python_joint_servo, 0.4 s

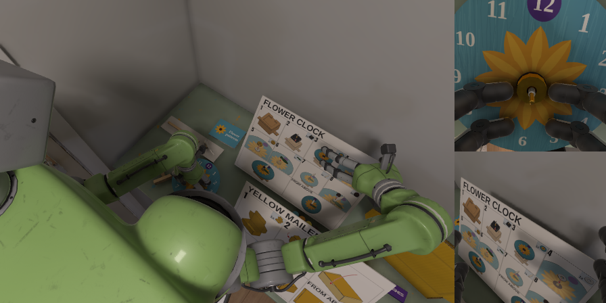R joints 58 -8 60 85 118 -144 101, 460 -418 360, 74 35 -57, 43 -90 0, 126, tips 18 -74 147, 18 74 147, -18 74 147, -18 -74 147. L joints -36 -46 85 56 40 -118 156, 335 7 62, -1 1 -100, -18 -98 0, 29, tips 18 23 131, 18 -22 131, -18 -22 131, -18 22 130. Torso joints 761. Base. Camera 39 -274 991, 43 21 -88, 40 -92 -2
right.servo_j([1.013, -0.147, 1.052, 1.491, 2.053, -2.510, 1.760])
right.gripper.move(0.126)
right.move_thumb(0.018, -0.074, 0.147)
right.move_index(0.018, 0.074, 0.147)
right.move_middle(-0.018, 0.074, 0.147)
right.move_ring(-0.018, -0.074, 0.147)
left.servo_j([-0.637, -0.802, 1.490, 0.970, 0.697, -2.058, 2.726])
left.gripper.move(0.029)
left.move_thumb(0.018, 0.023, 0.131)
left.move_index(0.018, -0.022, 0.131)
left.move_middle(-0.018, -0.022, 0.131)
left.move_ring(-0.018, 0.022, 0.130)
torso.move(0.761)
base.move(0.000, 0.000, 0.000)

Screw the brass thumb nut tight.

left.servo_j([-0.636, -0.801, 1.487, 0.974, 0.701, -2.066, 2.682])
left.gripper.move(0.006)
left.move_thumb(0.018, 0.016, 0.128)
left.move_index(0.018, -0.013, 0.127)
left.move_middle(-0.018, -0.013, 0.128)
left.move_ring(-0.018, 0.013, 0.127)
